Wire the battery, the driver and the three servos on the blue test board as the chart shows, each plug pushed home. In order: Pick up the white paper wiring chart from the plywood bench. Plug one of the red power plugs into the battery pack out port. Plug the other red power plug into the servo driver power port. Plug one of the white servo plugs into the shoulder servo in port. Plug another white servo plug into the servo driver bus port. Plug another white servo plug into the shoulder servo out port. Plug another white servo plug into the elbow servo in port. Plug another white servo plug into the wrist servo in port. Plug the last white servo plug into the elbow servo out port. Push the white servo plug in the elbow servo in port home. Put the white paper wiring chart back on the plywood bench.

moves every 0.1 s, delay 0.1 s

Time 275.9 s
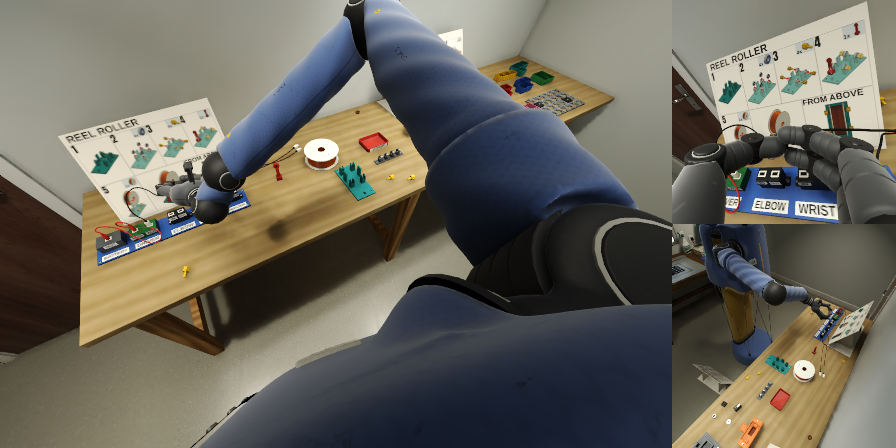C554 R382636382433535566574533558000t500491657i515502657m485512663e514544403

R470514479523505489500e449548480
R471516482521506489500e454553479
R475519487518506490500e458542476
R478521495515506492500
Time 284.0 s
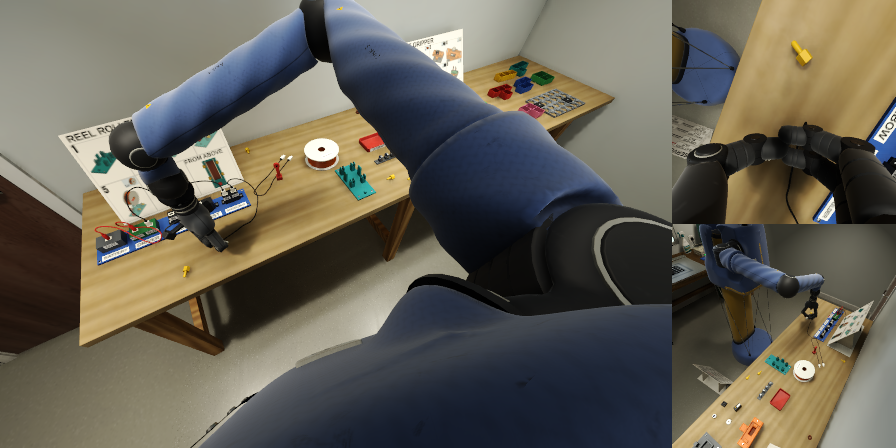C554 R408666348500600499422501563000t500493654i515503657m485508662e496542397

hold
hold
R501499497
R506503492t500503500i500497500
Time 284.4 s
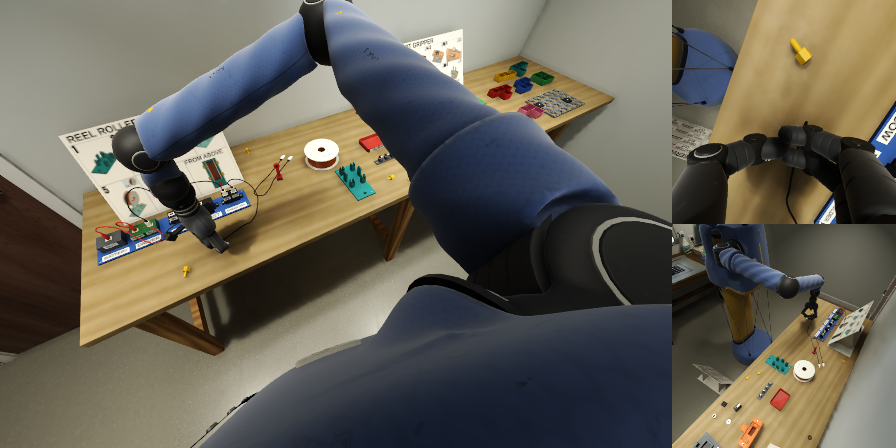C554 R408666348500600500422500563000t500493654i515503657m485508662e496543397

R510508487m500493494
R511513486m500494494
R509515488t500502501
R506512492500501500500m500493494
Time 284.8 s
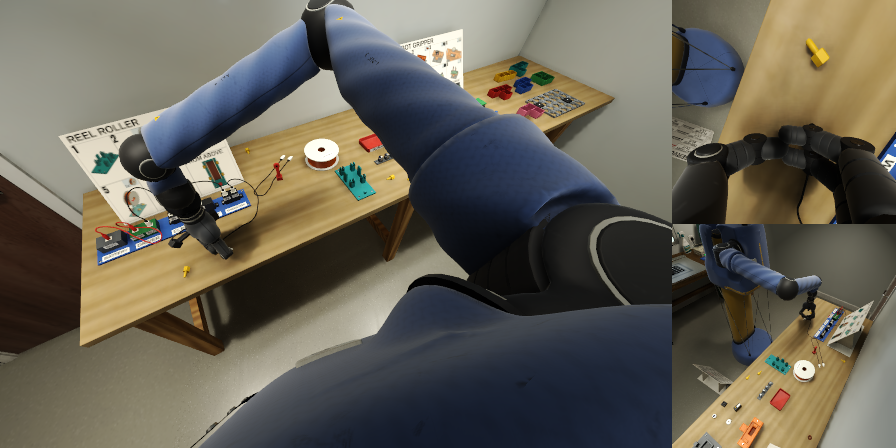C554 R411670345500600500422500563000t500493655i515503657m485508663e497546397

R503507496i500498499
R501503499t500497500i500504500m500503499
Rt500487503i500514502m500513501
Rt500481503i500520502m500518501
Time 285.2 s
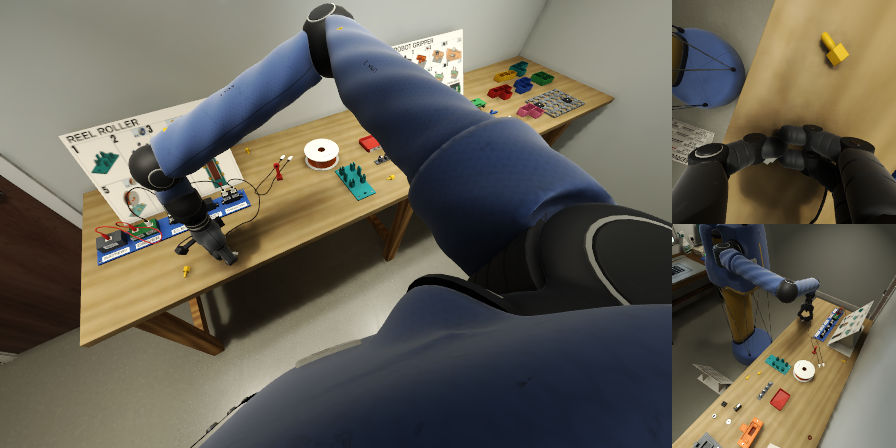C554 R413674343500600500423500563000t500492657i515504658m485505659e497549397

Rt500483503i500519502m500518502
Rt500488502m500511501
Rt500495500
Rt500499499
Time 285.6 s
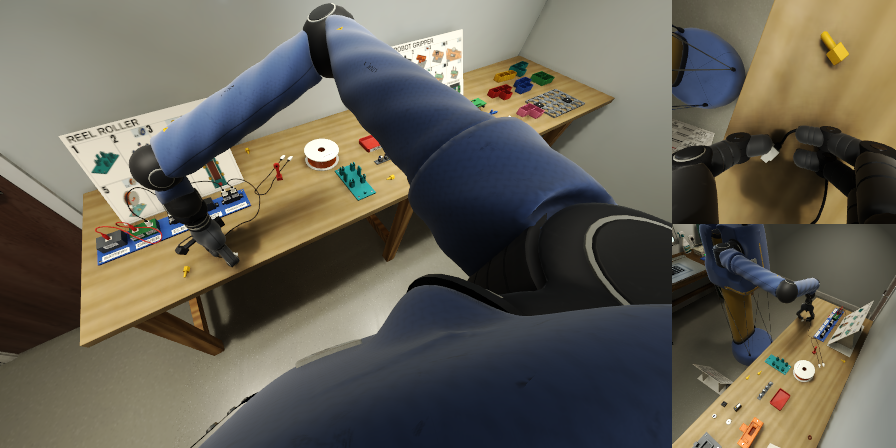C554 R413674343500600500423500563028t500473660i515524660m485524660e497549397

hold
Rt500501499
Rt500498500i500503500m500503500
R500497498
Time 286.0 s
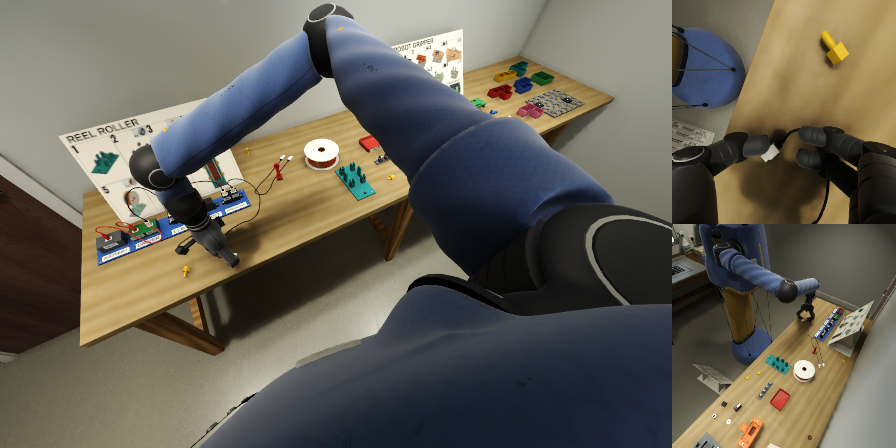C554 R413674343500600500423500563031t500472659i515526660m485525660e497549397

R500494498
R499488499t500499500
R499482499e501486500
R499476499
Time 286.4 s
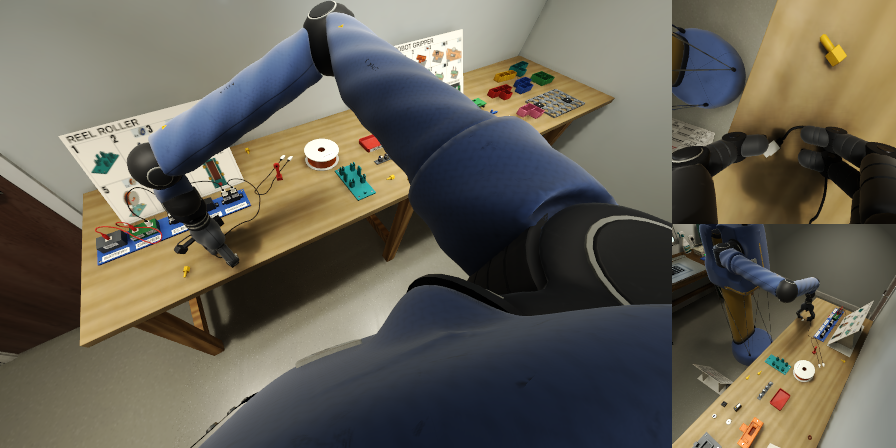C554 R413672343500600500422500563035t500470659i515528660m485528660e498548398

R499473498
R500475498
R500481499
R499488500e500487499
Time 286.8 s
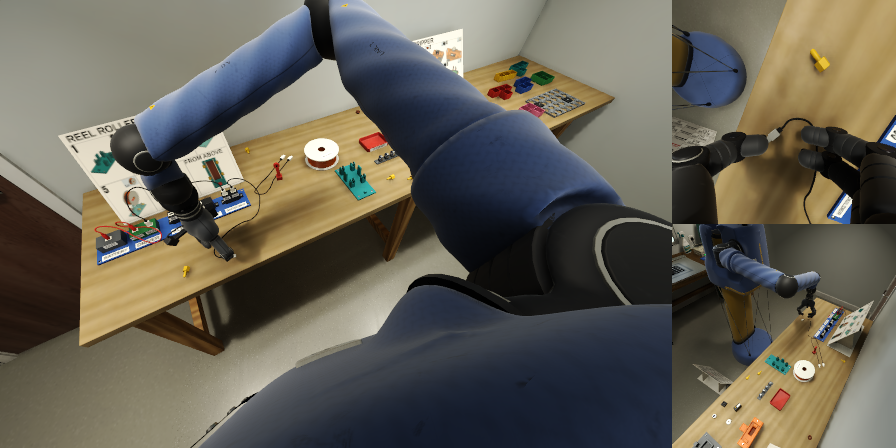C554 R413661343500600500422500563036t500470659i515528660m485528660e499540398

R499494499e498485498
hold
hold
hold
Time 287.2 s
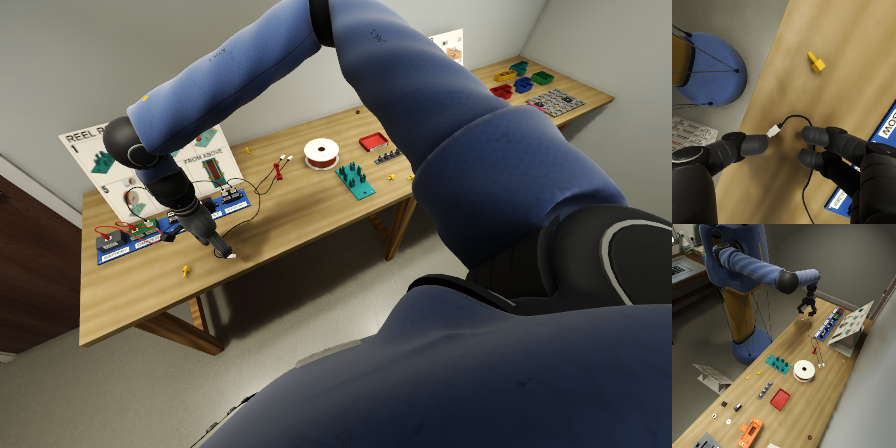C554 R413658343500600500422500563036t500470659i515528660m485528660e498534397

R500497499500494500500t500505500i500495500m500495500
R500494499500486500500t500506500
R500491498501472500500i500495500m500495500
R500490498501460500500t500503500i500495500m500495500e498482497
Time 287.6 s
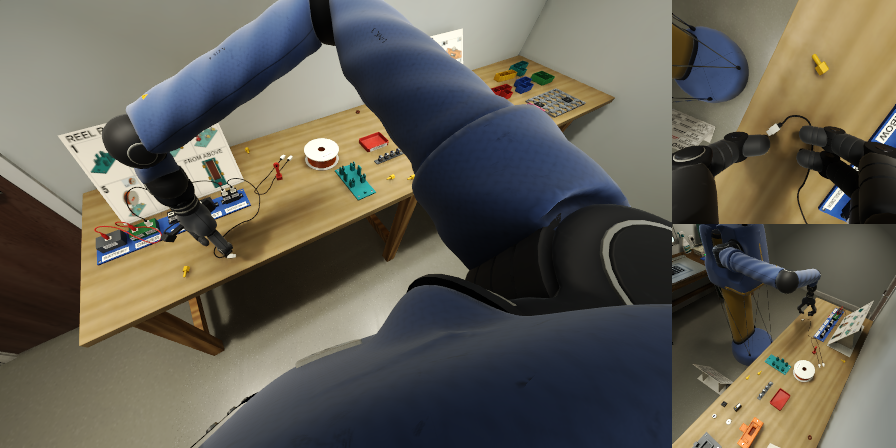C554 R413657343500600500417500555029t500474659i515525660m485525660e498533397

R499489499500454499500t500502500e497479496
R499488499500453499500t500499500i500499500m500499500e498480496
R499488499500453499500t500502498i500497498m500497498e499481496
R500488499501453500500t500501500i500499500m500500499e500480496
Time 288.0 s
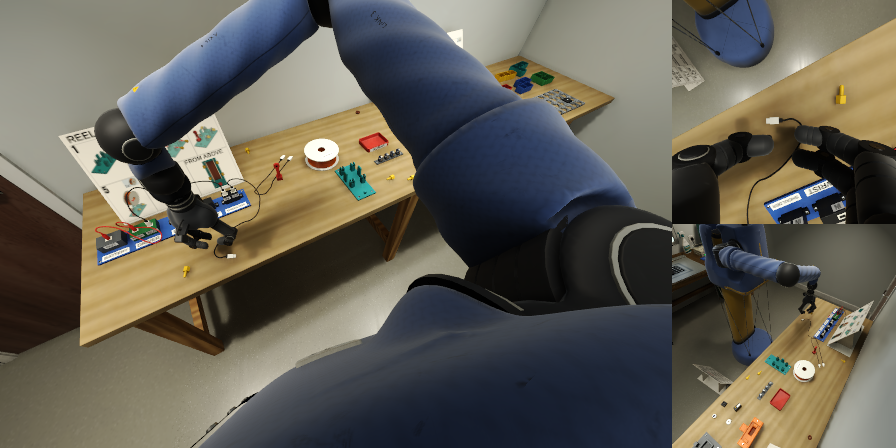C554 R413653343500600500400500493022t500477659i515521660m485521660e497525395

R500489499501453500500t500502499i500497499m500497499e499481495
R500489499500453499500t500505498i500495499m500496499e497482494
R499488498500453499500t500500501i500501501m500501501e498481494
R499488498501453499500t500499501i500502501e498481494
